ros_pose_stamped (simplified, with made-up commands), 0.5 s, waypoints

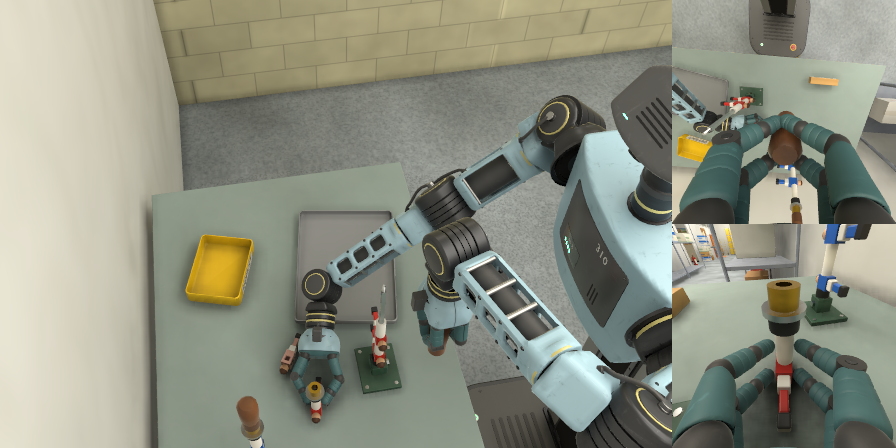R 563 -15 31, 20 92 -34, 98 -21 0, 19, tips 18 -17 131, 19 18 131, -19 18 131, -19 -19 131. L 379 73 395, 0 0 -100, -7 100 -1, 0, tips 21 3 127, 19 -8 130, -19 -5 128, -19 6 129. Base. Camera 615 596 1403, -9 -60 -80, -99 17 -1
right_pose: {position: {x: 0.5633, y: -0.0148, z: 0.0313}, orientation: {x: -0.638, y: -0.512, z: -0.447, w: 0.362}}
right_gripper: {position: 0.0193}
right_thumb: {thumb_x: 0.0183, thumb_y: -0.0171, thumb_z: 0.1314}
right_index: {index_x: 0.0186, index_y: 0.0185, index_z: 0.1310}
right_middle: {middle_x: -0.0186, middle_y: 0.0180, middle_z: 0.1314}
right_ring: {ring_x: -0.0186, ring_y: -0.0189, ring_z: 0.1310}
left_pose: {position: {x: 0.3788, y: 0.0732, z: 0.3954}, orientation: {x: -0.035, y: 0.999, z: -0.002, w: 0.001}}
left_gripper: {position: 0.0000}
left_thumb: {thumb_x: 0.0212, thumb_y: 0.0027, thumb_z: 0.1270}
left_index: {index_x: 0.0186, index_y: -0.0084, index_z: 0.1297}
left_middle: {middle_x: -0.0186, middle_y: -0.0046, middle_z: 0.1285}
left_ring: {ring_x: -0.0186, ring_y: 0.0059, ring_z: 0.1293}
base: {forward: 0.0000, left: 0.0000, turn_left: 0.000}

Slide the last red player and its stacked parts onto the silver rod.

right_pose: {position: {x: 0.5635, y: -0.0151, z: 0.0313}, orientation: {x: -0.638, y: -0.512, z: -0.447, w: 0.361}}
right_gripper: {position: 0.0002}
right_thumb: {thumb_x: 0.0183, thumb_y: -0.0030, thumb_z: 0.1258}
right_index: {index_x: 0.0186, index_y: -0.0034, index_z: 0.1230}
right_middle: {middle_x: -0.0186, middle_y: -0.0039, middle_z: 0.1228}
right_ring: {ring_x: -0.0186, ring_y: 0.0030, ring_z: 0.1227}
left_pose: {position: {x: 0.3787, y: 0.0731, z: 0.3955}, orientation: {x: -0.035, y: 0.999, z: -0.002, w: 0.001}}
left_thumb: {thumb_x: 0.0181, thumb_y: -0.0189, thumb_z: 0.1124}
left_index: {index_x: 0.0186, index_y: 0.0305, index_z: 0.0969}
left_middle: {middle_x: -0.0186, middle_y: 0.0306, middle_z: 0.0977}
left_ring: {ring_x: -0.0186, ring_y: -0.0308, ring_z: 0.0976}
base: {forward: 0.0000, left: 0.0001, turn_left: 0.000}
